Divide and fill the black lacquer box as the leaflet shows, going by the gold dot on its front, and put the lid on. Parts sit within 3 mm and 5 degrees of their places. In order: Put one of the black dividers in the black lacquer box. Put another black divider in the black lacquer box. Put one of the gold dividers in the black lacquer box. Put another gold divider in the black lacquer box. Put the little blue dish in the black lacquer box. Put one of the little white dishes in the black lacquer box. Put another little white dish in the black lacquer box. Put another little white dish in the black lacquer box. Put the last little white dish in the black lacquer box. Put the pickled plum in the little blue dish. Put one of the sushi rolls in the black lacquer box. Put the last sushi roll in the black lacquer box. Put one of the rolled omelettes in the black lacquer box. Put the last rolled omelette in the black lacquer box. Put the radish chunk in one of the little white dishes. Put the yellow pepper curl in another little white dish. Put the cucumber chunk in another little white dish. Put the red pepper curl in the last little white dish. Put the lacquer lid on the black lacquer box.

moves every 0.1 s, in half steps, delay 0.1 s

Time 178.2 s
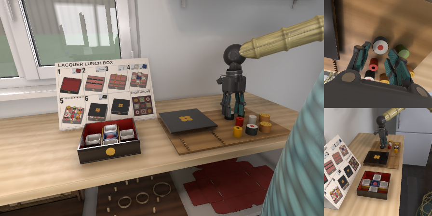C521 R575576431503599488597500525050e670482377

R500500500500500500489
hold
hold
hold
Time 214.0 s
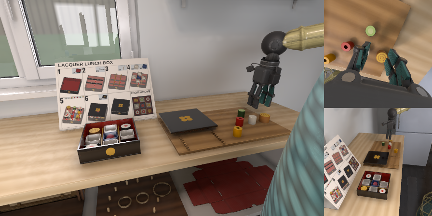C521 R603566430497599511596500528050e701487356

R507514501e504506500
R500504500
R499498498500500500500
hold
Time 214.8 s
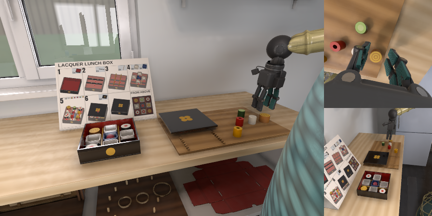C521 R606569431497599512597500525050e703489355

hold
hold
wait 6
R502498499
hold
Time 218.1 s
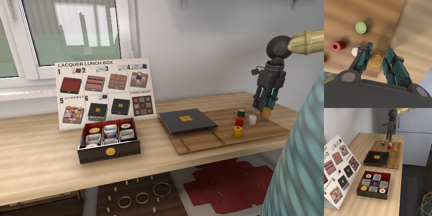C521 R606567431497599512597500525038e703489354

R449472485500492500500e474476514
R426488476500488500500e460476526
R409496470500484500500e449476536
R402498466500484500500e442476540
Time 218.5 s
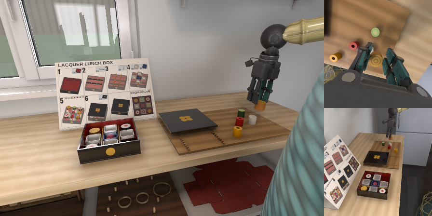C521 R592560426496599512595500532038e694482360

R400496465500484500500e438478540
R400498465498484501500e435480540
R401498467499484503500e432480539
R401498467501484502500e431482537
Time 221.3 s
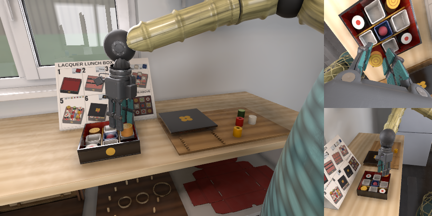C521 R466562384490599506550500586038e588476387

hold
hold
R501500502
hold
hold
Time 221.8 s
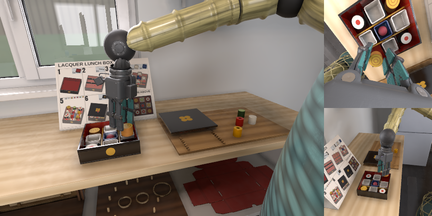C521 R466562384490599506550500586038e588476387

hold
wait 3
R500516500
R500536500
R500548500e491522509
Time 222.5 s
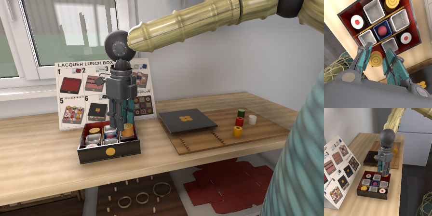C521 R466565385490599506550500586038e588477387

R499550498e492524511
R499540498e493520508
R500526500
R502514499
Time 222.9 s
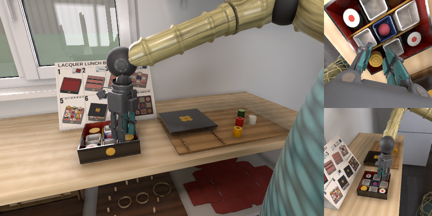C521 R466574385490599506550500586038e586481389

R502504499500500500510
R499498498500500500504
hold
hold
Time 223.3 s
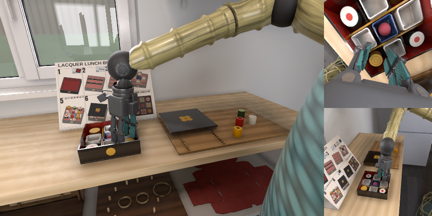C521 R466575384490599506550500586044e586481389

R500500500
hold
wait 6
R499476498
R500454500
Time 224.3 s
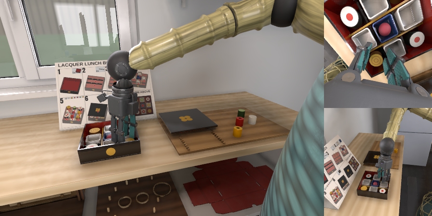C521 R466575384490599506550500586042e586481389

R508446502500504500500e519476492
R520452507500508500497e527480495
R539468513498520501500e538476495
R554484516498532501500e548476497
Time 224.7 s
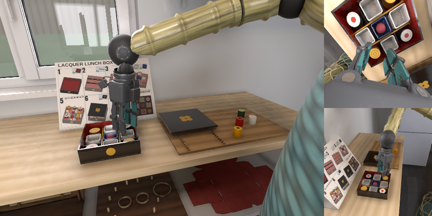C521 R469564386490599506555500584039e590476388

R564494518497536499500e553478497
R568500520497536499500e556480495
R569502522497536499500e558480494
R570498521497538499500e558480494
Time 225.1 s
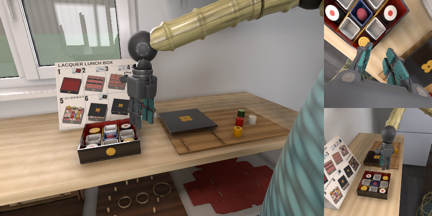C521 R483563390491599507575502566039e602471387

R570498521497538499500e557480492
R568500520497536499500e556482490
R568500520497536499500e555484489
R568500520497538499500e554484487
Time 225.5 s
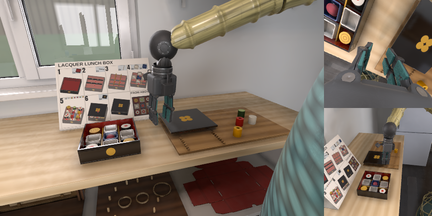C521 R501563395493599508592503538039e618466384

R570500521497538499500e554486487
R569498522497536499500e553486485
R569500522497536499500e553488485
R568500520497536499500e552488483
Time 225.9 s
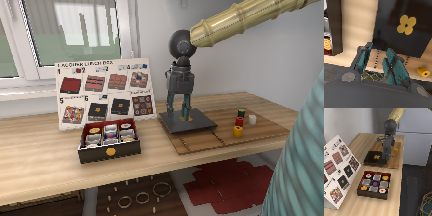C521 R517563400495600507599504510039e631463381

R568498520497536499500e551488481
R569500519497538499500e551490481
R568498520497538499500e551492481
R569500522497536499500e549492481
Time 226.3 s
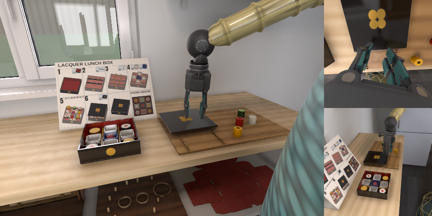C521 R530563404496600506599505484039e640461378

R569500522499536498500e548492479
R568498520499536498500e548494479
R568500520497536499500e547496477
R568500520497538499500e547496477
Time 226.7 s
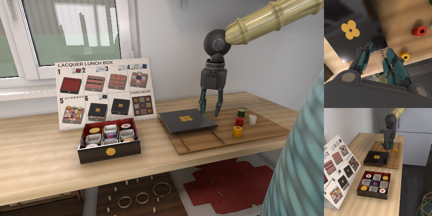C521 R546563408498600505590504457039e651460373

R568498520497538499500e547498477
R569498519497536499500e546498475
R573500522497534499500e548500474
R577500525497534499500e552504474
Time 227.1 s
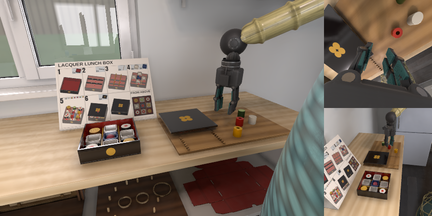C521 R561563413499600504575503433039e662460367

R584502525497534499500e554506473
R589504527499536498500e555508471
R580506523499536498500e545508474
R568508520497536499500e534506479
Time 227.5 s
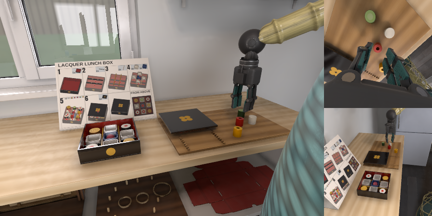C521 R582564419500600502551502414039e677462360

R552510517497538499500e524502485
R539514513499536498500e513502491
R524516507499524498500
R514518504499514498500
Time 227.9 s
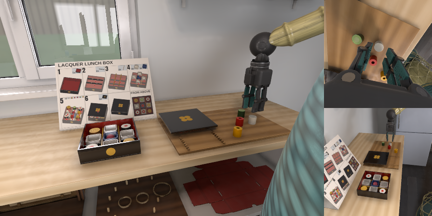C521 R592567422500600500528500404039e681463357

R505510502
R500504500500502500500
R499500498
hold
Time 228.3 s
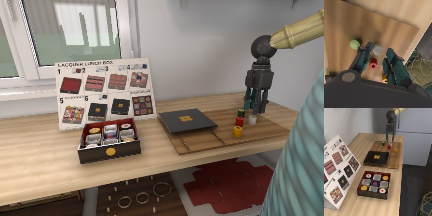C521 R593569423500600500525500403039e681463358

hold
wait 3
R499514498
R499530498
R499532498
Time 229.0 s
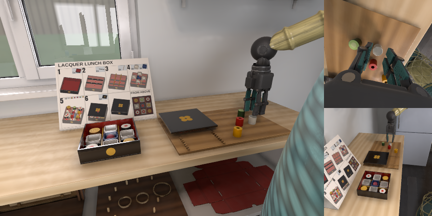C521 R593571422500600500525500403039e681463358

R499524498e500512509
R499512498
hold
hold
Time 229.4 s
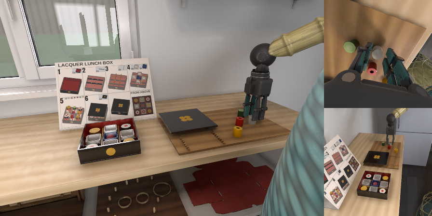C521 R593576422500600500525500403039e681465360

R498498501500500500484
hold
R500500500
hold
hold
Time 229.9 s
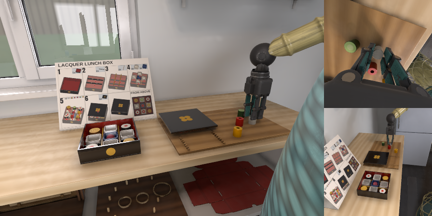C521 R593575422500600500525500403027e681465360

hold
R500480500
R499456498
R495434498e505478479
R485428497e499478482
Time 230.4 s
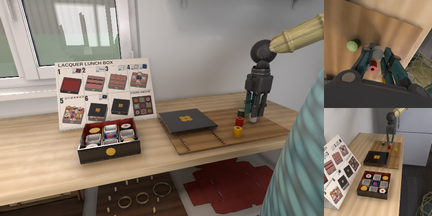C521 R593569422500600500525500403027e681462357

R462448493e478476496
R437470488e457476512
R415488482e438476524
R402496478e428478530
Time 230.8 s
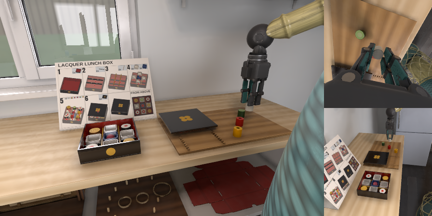C521 R585559421500600500525500403027e676458357

R397498478e421480531
R397498478e420482529
R396498476e419484527
R396498476e418488526
